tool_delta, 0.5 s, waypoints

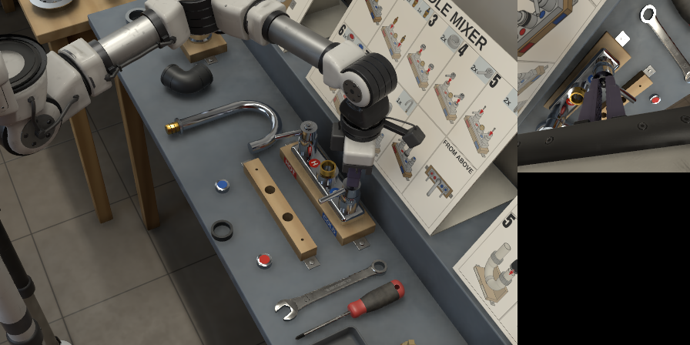R 164 977 797, 0 100 0, -13 0 -99, 8. Base. Camera 1108, 0 77 64, 100 0 0

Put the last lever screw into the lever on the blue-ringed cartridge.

R500499497500500538492 B500500500
